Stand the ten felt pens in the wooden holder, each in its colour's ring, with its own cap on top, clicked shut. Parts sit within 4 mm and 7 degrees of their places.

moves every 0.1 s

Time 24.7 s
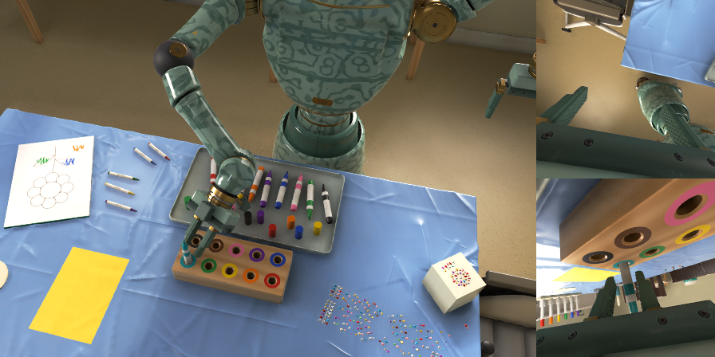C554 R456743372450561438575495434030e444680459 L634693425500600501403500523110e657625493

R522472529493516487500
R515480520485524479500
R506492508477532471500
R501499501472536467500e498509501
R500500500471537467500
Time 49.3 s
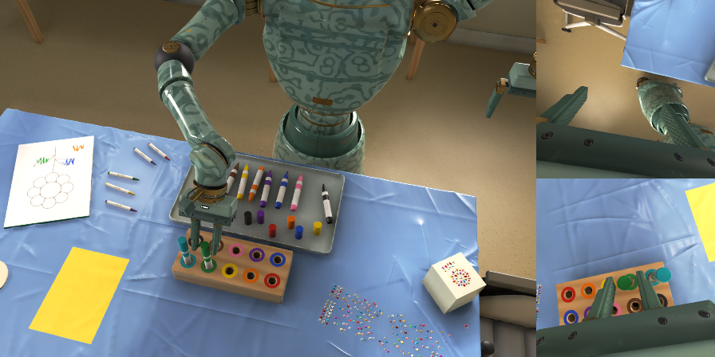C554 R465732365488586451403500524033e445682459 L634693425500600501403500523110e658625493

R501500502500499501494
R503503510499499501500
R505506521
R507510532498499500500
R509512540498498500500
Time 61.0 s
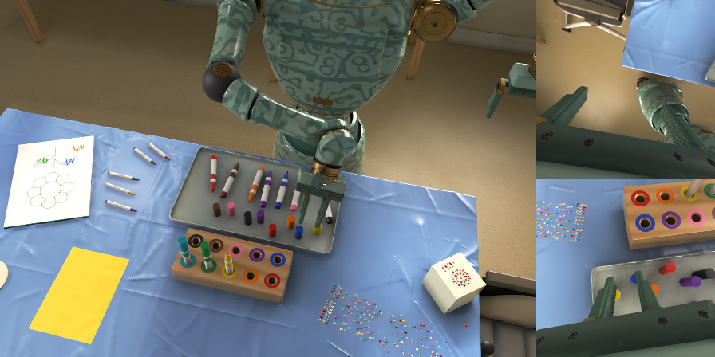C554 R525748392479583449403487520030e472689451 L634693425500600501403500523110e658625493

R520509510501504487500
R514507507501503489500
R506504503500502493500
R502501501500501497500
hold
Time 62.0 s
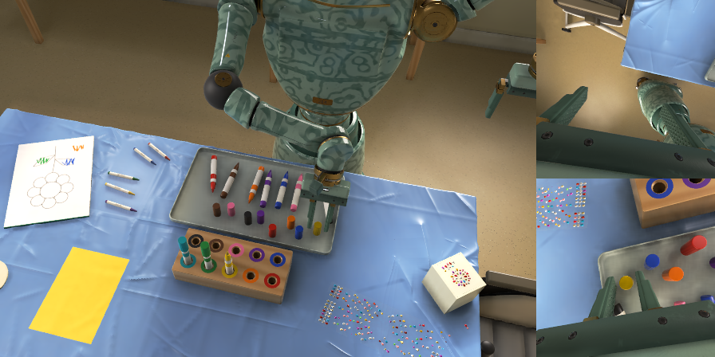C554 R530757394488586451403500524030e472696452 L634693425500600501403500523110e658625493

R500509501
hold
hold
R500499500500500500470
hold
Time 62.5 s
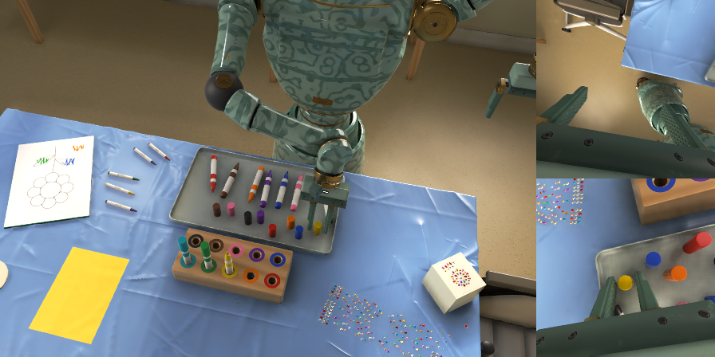C554 R530759394488586451403500524018e473698452 L634693425500600501403500523110e658625493

hold
hold
R499497500
R498489499
R494479497
R486471493
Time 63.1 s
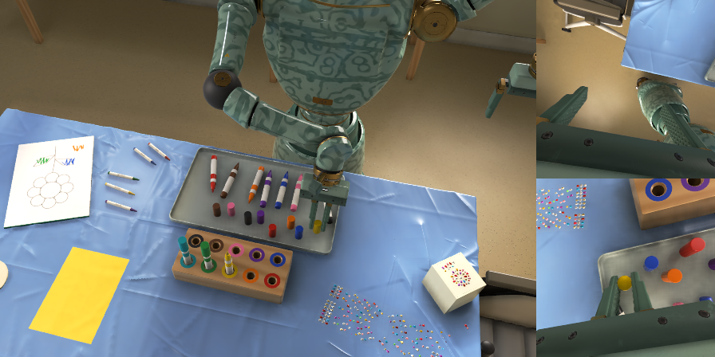C554 R529754393488586451403500524018e471695452 L634693425500600501403500523110e658625493

R478467487e483478499
R472467483
R469470481
R466473480
R465475479
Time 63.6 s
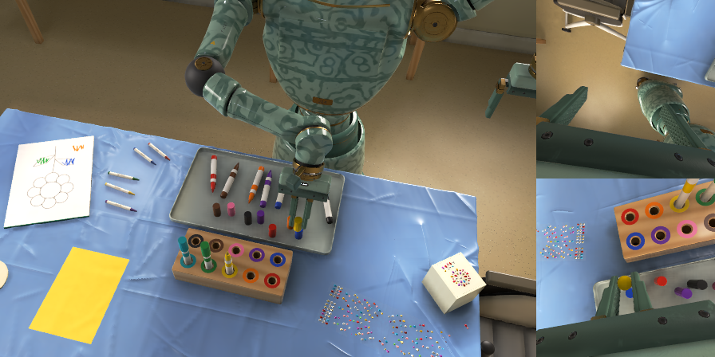C554 R515739385488586451403500524018e462686453 L634693425500600501403500523110e658625493

R464477478
R463479477
R462480477
R462481477
R462483477
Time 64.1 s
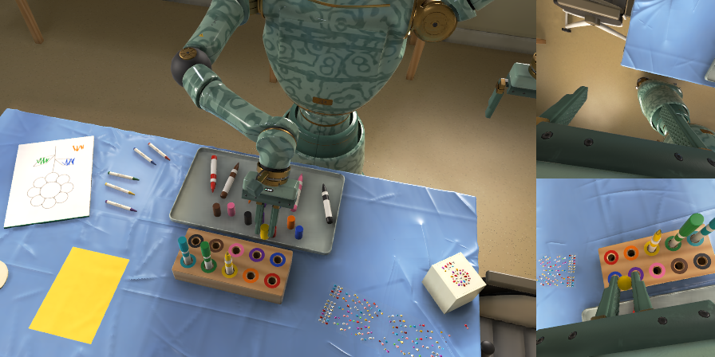C554 R495728373488587451403500524018e455682455 L634693425500600501403500523110e658625493

R462484477
R466487480
R472490483
R480494488
R486497492
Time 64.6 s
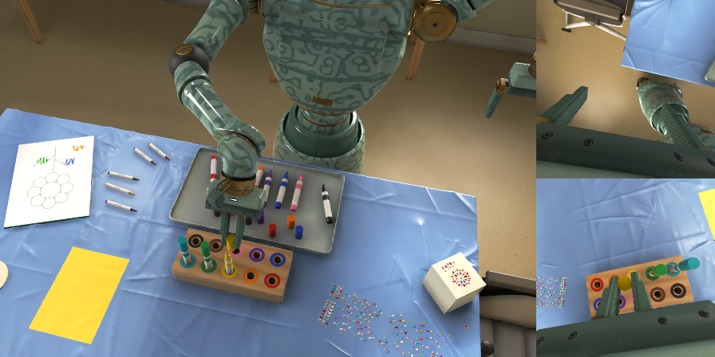C554 R479722363488587452403500524018e454680455 L634693425500600501403500523110e658625493

R493499496
hold
hold
hold
hold
R500507500
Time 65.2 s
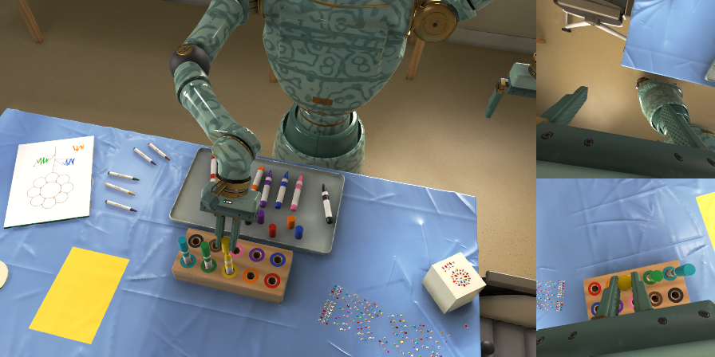C554 R477722362488586451403500524018e454680455 L634693425500600501403500523110e658625493

R500514500
R500519500
R500518501
R500518501
R500516501
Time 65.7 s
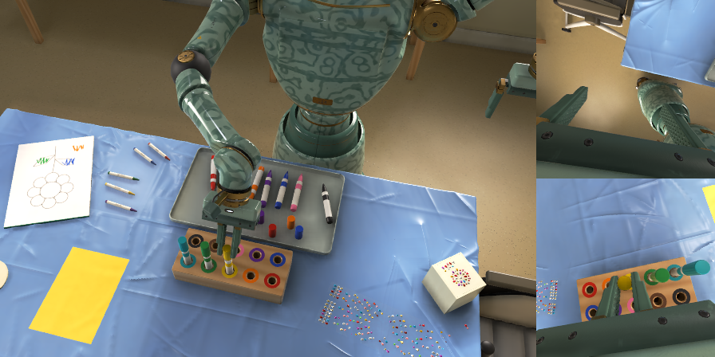C554 R477731362488586451403500524018e455685455 L634693425500600501403500523110e658625493

R500518501502500499500
R500521501503500499500
R499524500504500499500
hold
R498509500502500500500e499499500
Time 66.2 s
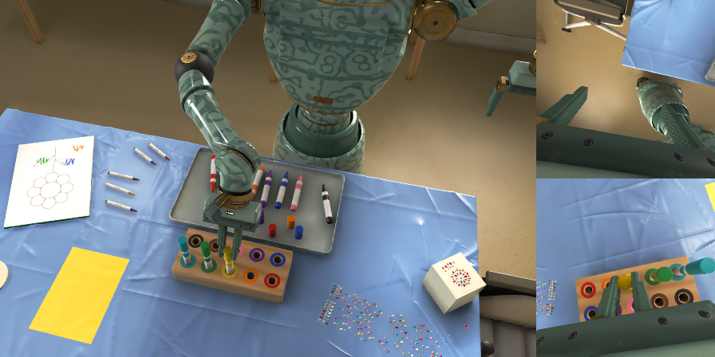C554 R478732362488586451403500524018e456686455 L634693426500600500403500523110e658625493

R498495500501500500500e495492501
R498492500500500500500
R500492501
hold
hold
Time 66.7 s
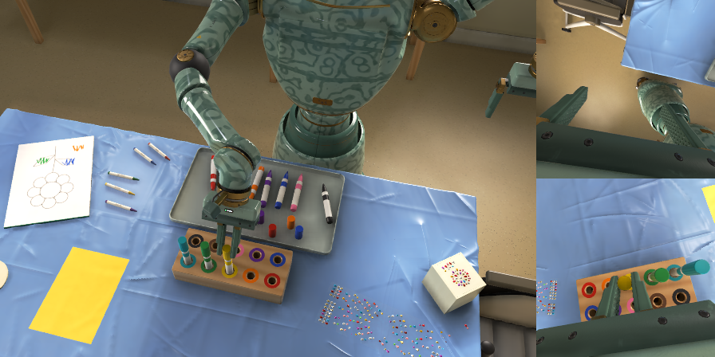C554 R477730362488586451403500524018e454684455 L634693426500600501403500523110e657625493

hold
hold
hold
R500502500
R500506500500500500515
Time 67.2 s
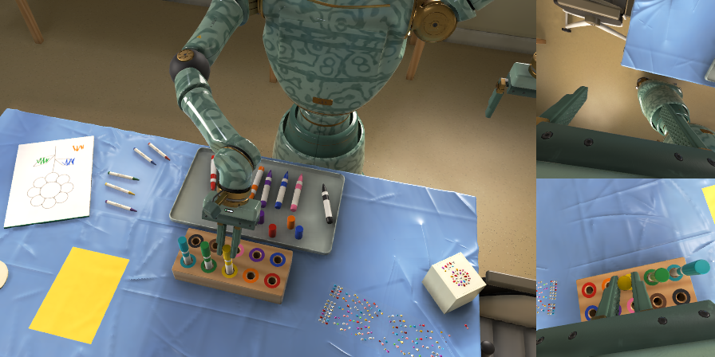C554 R477730362488586451403500524018e454684455 L634693425500600501403500523110e657625493

R500505500
hold
hold
R500500502501500500494
R502503511507500498500
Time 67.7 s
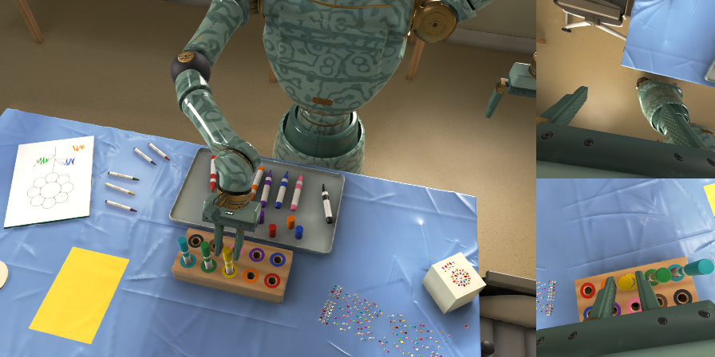C554 R477732362488586451403500524027e454685455 L634693425500600501403500523110e657625493

R504506521513500496500
R506509532516500496500
R507512540517501496500
R508513544517501496500
R507513545517501496500
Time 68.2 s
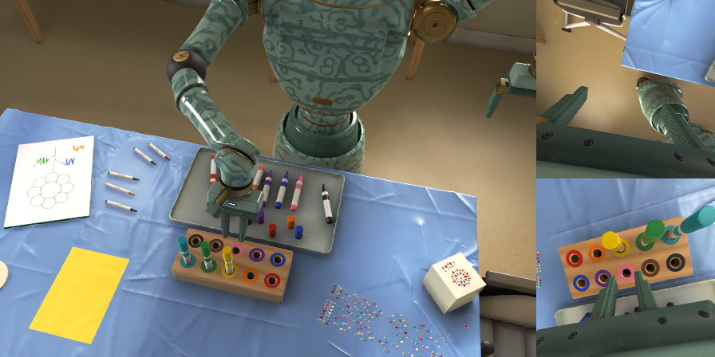C554 R481737378494597475403500525027e451685456 L634693425500600501403500523110e658625493

R508514545518500495500
R508514545518500495500
R508514545518501495500
R508513545518501496500
R508514545518500496500
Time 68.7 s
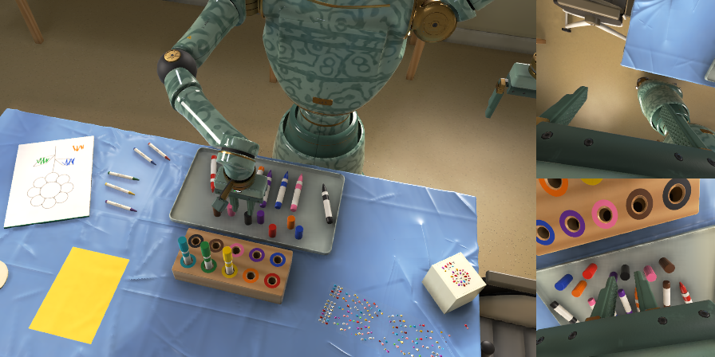C554 R485744401502600505403500526027e445687460 L634693425500600501403500523110e657625493

R508514544518500496500
R507515544518501495500
R507514544518501495500
R507513539517500495500
R506512533517500496500
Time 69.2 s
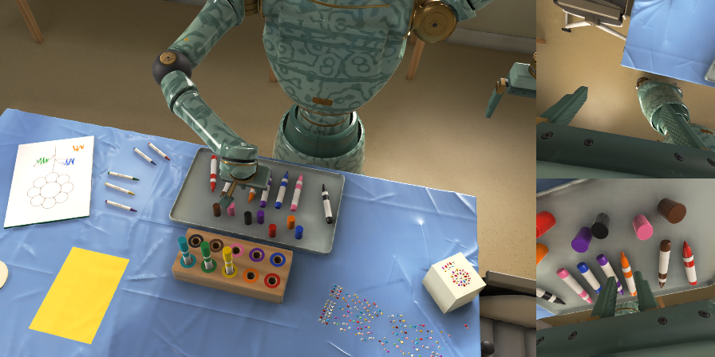C554 R489752422510593534403500526027e442691462 L634693425500600501403500523110e657625493

R504510524516501496500
R503507516513501497500
R501504508507500498500
R501501504
hold
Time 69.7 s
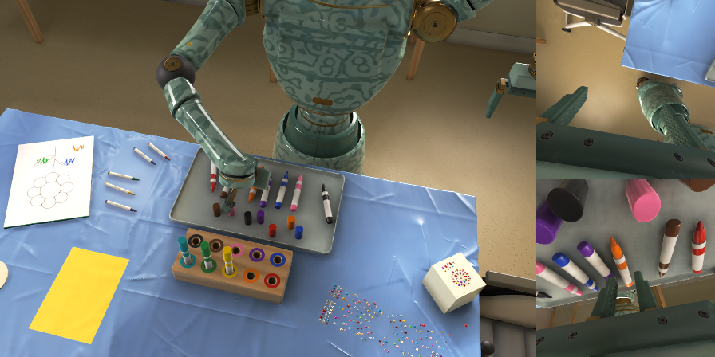C554 R490755430514585550404500526027e444693462 L634693425500600501403500523110e657625493

hold
R500508500
R500515500501500500500
R500516501
R500512500
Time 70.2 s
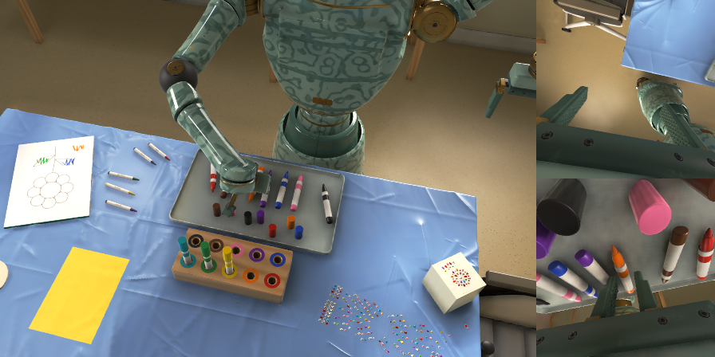C554 R490760430514585551404500526027e445696461 L634693425500600501403500523110e657625493

R500507501
hold
hold
R500499500499500500473
hold
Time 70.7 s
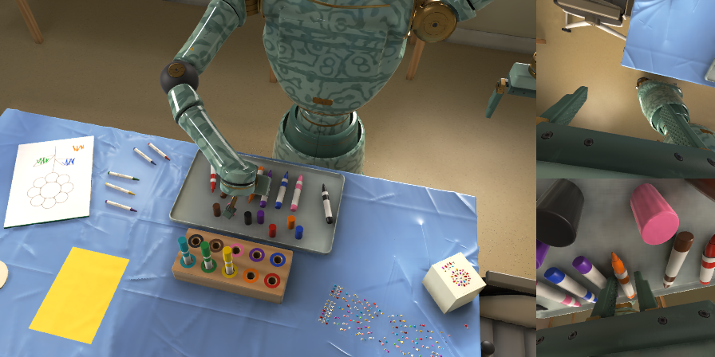C554 R490761430514585551404500526016e445697462 L634693425500600501403500523110e657625493

hold
R500500500
R500498499499500501500
R500491496492500502500
R500482490485500504500
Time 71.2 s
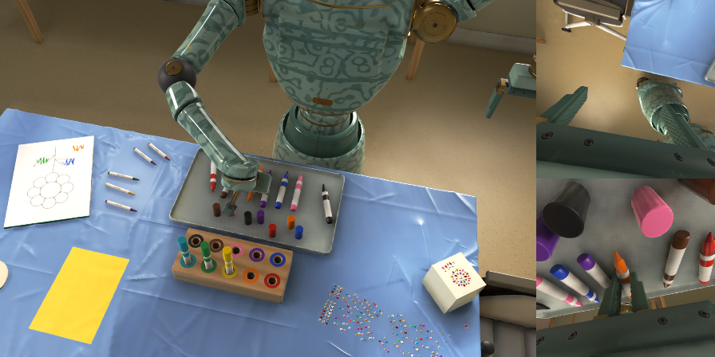C554 R490759428512589544404500526015e444696462 L634693425500600501403500523110e657625493

R499476481481500505500
R500475474481500505500
R501476469481500505500
R500478468480499505500
R500480467480499505500
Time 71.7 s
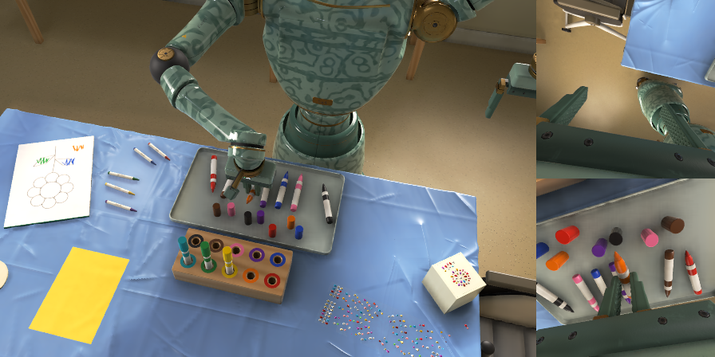C554 R490747414503599511403500526015e441688462 L634693425500600501403500523110e657625493

R500481466480500505500
R500482465480500505500
R500482465480500505500
R500484465480499505500
R500485464480499505500
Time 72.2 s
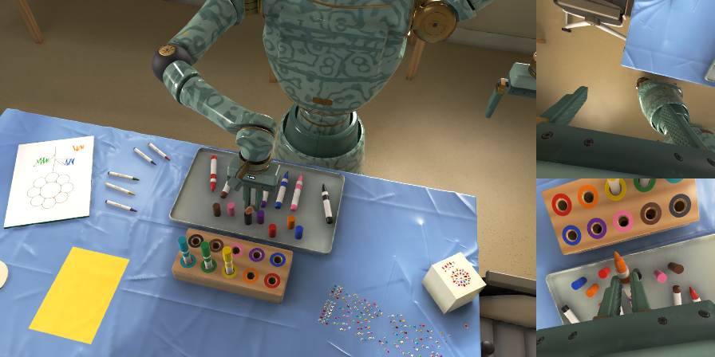C554 R490738395494597476403500525015e443685461 L634693425500600501403500523110e657625493

R500486464480500505500
R500487464480500505500
R499488463480499505500
R499489463479499505500
R500491462479500505500
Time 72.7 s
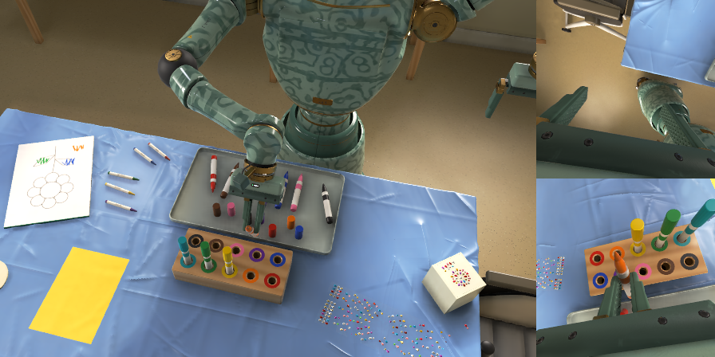C554 R490731376486581444403500525014e446687459 L634693425500600501403500523110e657625493

R500493462480500505500
R500497465480499505500
R499502469480499505500
R499507478482500504500
R499509488485500504500
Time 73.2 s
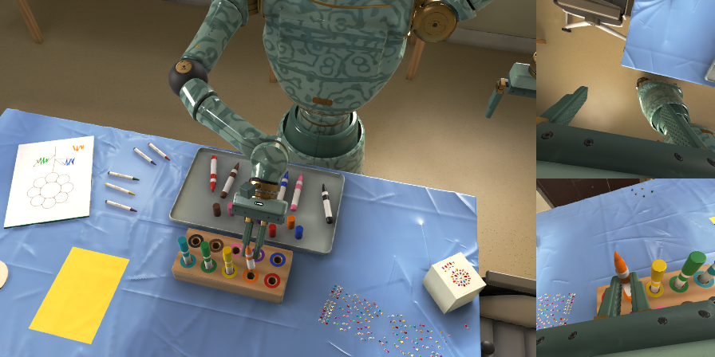C554 R489731360480557421403500525014e452693457 L634693425500600501403500523110e657625493

R500507496491500502500
hold
hold
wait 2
R500500501
R500501501
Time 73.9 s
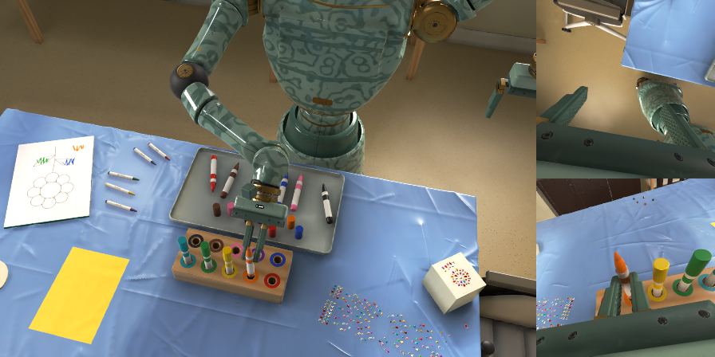C554 R489733359479553418403500524014e452696458 L634693425500600501403500523110e657625493

hold
hold
R500499501
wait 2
R500502501500499502500
R500505501
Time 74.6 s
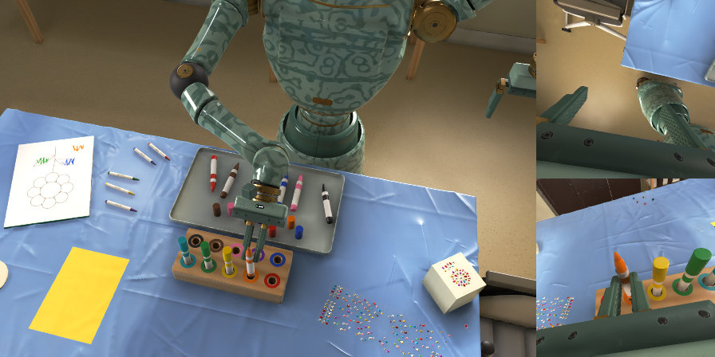C554 R489733360479553418403499524014e452696458 L634693425500600501403500523110e657625493

R500509501500499502500e501501500
R500511500e502502500
R500514500e503505501
R500517501e503508501
R499515501
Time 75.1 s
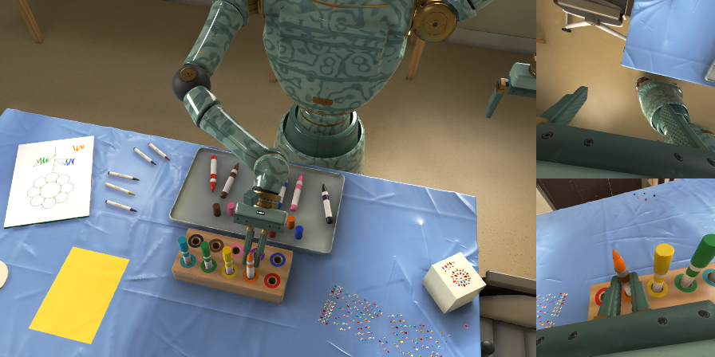C554 R490740360479552417403498523014e453698458 L634693425500600501403500523110e658625493

R499512501500500500516
R499506501
hold
hold
hold
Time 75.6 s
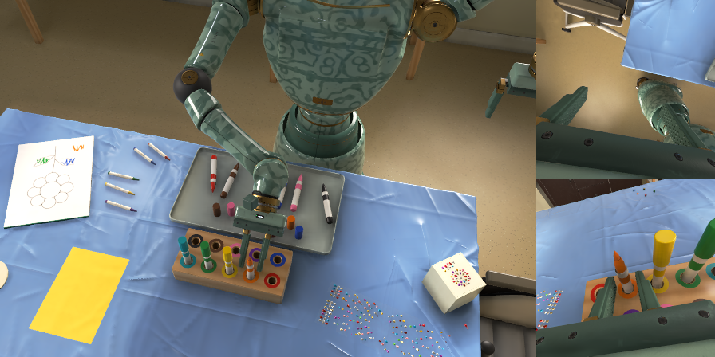C554 R489744360479552417403498523030e453700458 L634693425500600501403500523110e657625493

hold
hold
R501499500
hold
hold
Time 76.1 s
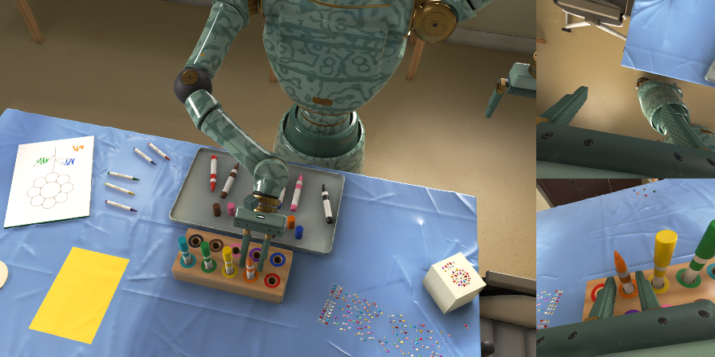C554 R490743360479552417403498523030e453700458 L634693425500600501403500523110e657625493

R500499500
hold
hold
hold
hold
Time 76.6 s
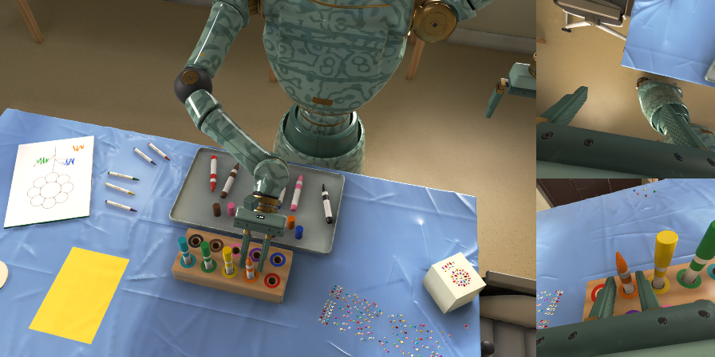C554 R490743360479552417403498523030e454700458 L634693425500600501403500523110e657625493

hold
R506500510505498499500
R512502520509497498500
R517502530511497498500
R522504536512496498500e494496502
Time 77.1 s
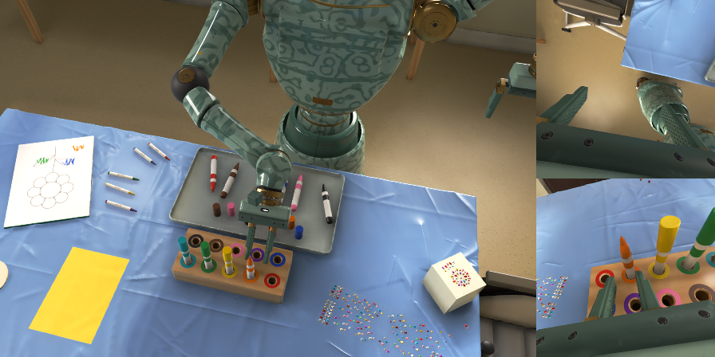C554 R494744367483561422402498520030e451699459 L634693425500600501403500523110e658625493

R525505541512496498500e495495501
R526506543512497498500
R527507544512497498500
R526507542513496498500
R523507537513496498500
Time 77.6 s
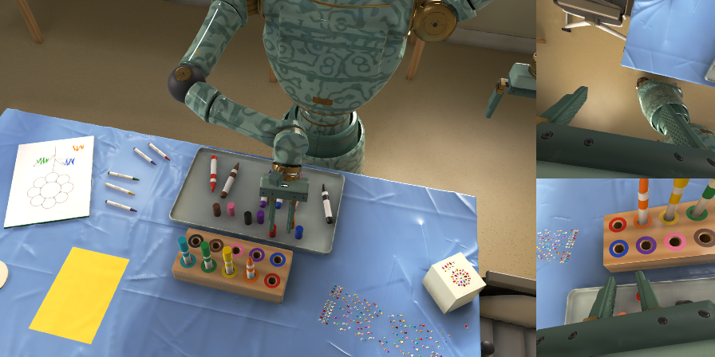C554 R507747388491576436401498512030e450699460 L634693425500600501403500523110e658625493

R519506530512496498500e503496497
R514506522510497498500
R509505514509497498500
R504503508
R501501503
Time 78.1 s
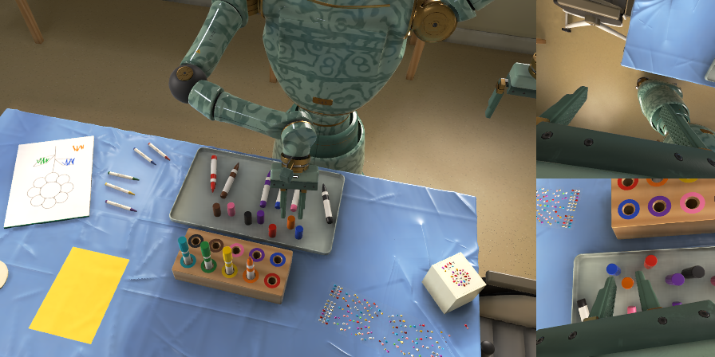C554 R514750398497586449400500507030e451698459 L634693425500600501403500523110e657625493

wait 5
R500500500
hold
hold
hold
R500509500
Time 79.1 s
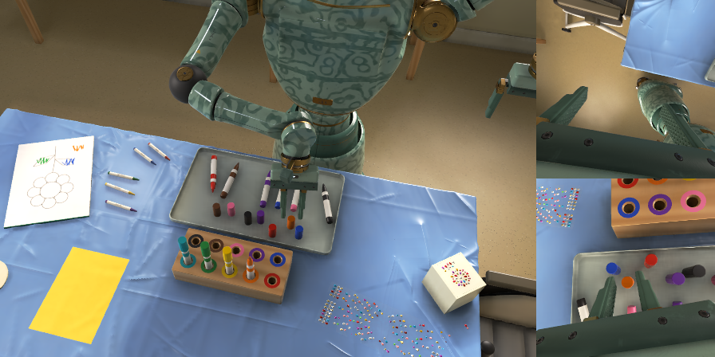C554 R514751398497586449400500507030e451698459 L634693425500600501403500523110e657625493

R500518500501500500500
R500520501
R500515501
R500509501
hold
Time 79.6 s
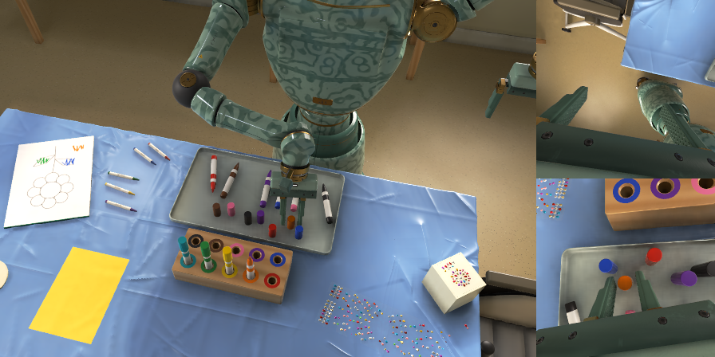C554 R514759398497586450400500507030e452703460 L634693425500600501403500523110e657625493

hold
R500500500500500500470
hold
hold
hold
R500498501
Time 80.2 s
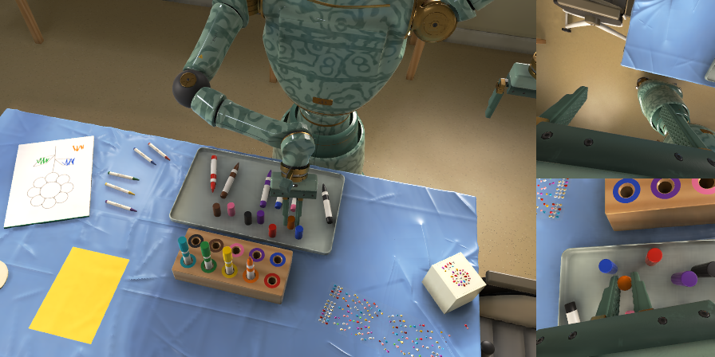C554 R514759398497586450400500507018e452703460 L634693425500600501403500523110e657625493

R499489499500501500500
R497478496500503500500
R493469489500503500500
R489465483500503500500
R486465477500503500500
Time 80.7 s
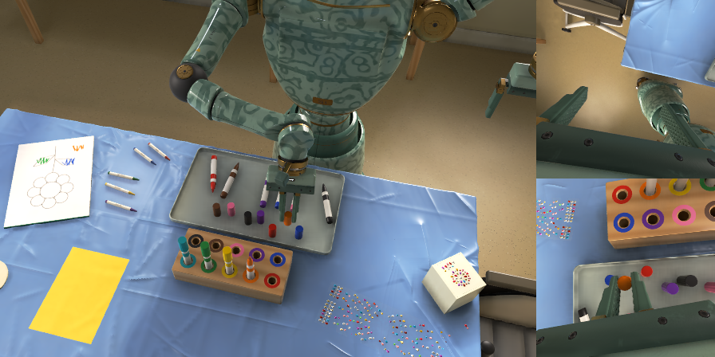C554 R510746393495587450401500511018e451696458 L634693425500600501403500523110e658625493

R484467473499504501500
R482470471499504501500
R481472470500503500500
R480475468500503500500
R480477467499503500500
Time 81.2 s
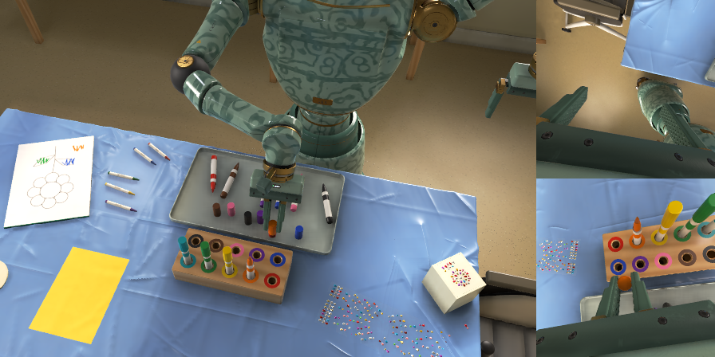C554 R501731377491587451402499517018e454688456 L634693425500600501403500523110e658625493

R480478467499503500500
R480480467499503500500
R481483469499503500500
R483487474499503500500
R487492480499503501500
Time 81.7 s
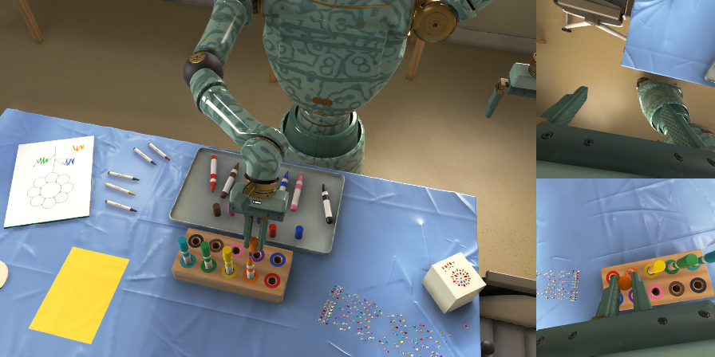C554 R491723362489587452403500522018e462683452 L634693425500600501403500523110e657625493

R491495486499503501500
R496498493
hold
hold
hold
R500507501
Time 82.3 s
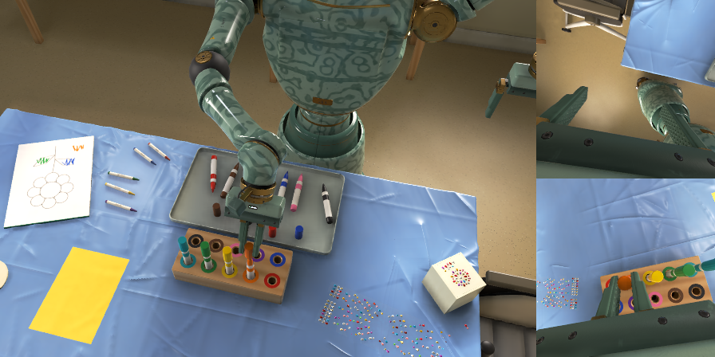C554 R489722359487586451403500524018e466682451 L634693425500600501403500523110e657625493

R500514501
R500519501500501500500
R500519501e500506501
R500518501500500499500
R500516501501500499500
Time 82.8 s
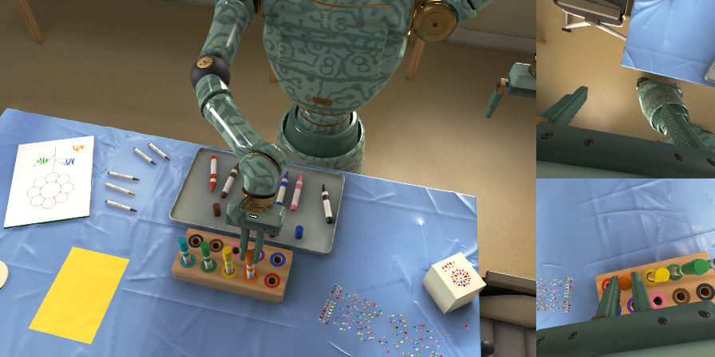C554 R489731359487586451403500525018e466686452 L634693425500600501403500523110e658624493

R500518501502500499500
R500522501503500500500
R500526500504500499500
R499525500
R499510500503500499500
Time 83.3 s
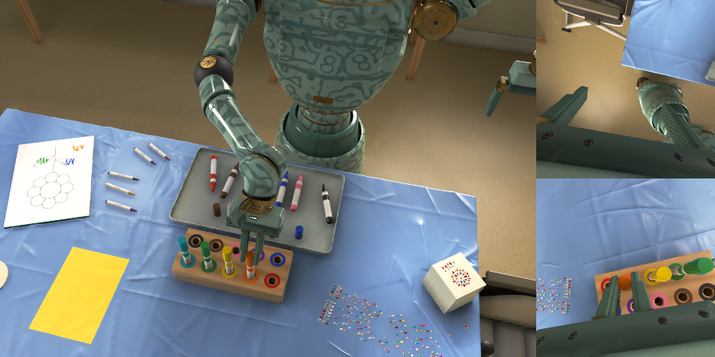C554 R490732359487586451403500525018e467687451 L634693426500600500403500523110e658624493

R499496500501500500500
R499493500500500500500
hold
R500495502
hold
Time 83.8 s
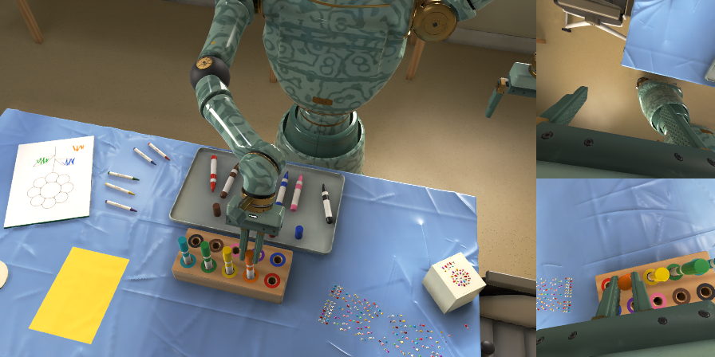C554 R489730359487586451403500525018e465686452 L634693426500600501403500523110e658625493

hold
hold
hold
R500503501
R500506500500500500515
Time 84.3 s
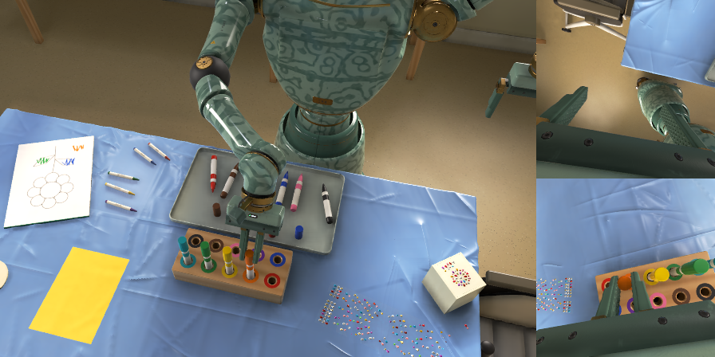C554 R489731359487586451403500525018e465686452 L634693425500600501403500523110e658624493

R500505500
hold
hold
R500498502500500500494
R500491505502499500500
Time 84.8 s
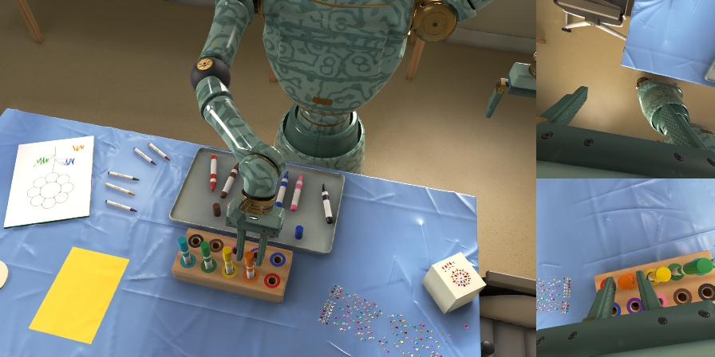C554 R489732359487586451403500525031e465687452 L634693425500600501403500523110e658625493

R500481511505499499500
R497474522509498499500
R493473532512497499500
R489477539513497499500e474484507
R487483544514497499500e471485510
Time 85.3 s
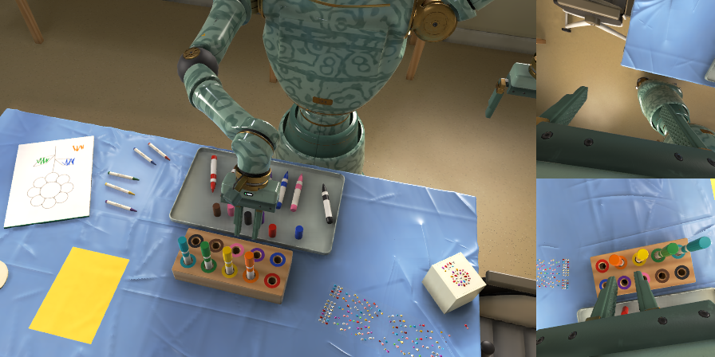C554 R487721371490593464402498521027e457680454 L634693425500600501403500523110e658625493

R485490547515497499500
R484495548515496498500
R483500547515497498500
R482504547515497499500
R482508547515497499500
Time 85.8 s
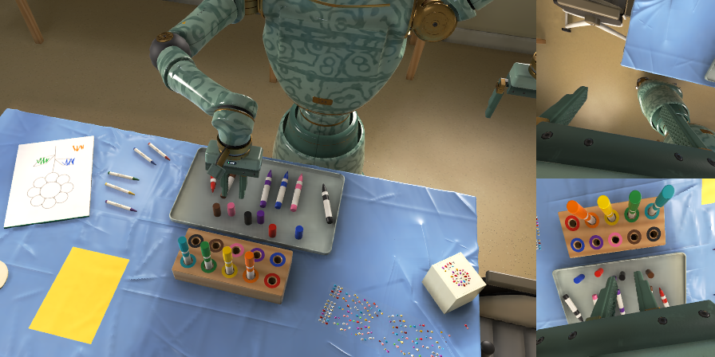C554 R479719395494599487401496514027e442677461 L634693425500600501403499523110e658625493

R482511547515497499500
R482514546515497498500
R483517545515497498500
R483520544515496499500
R483523542515496499500
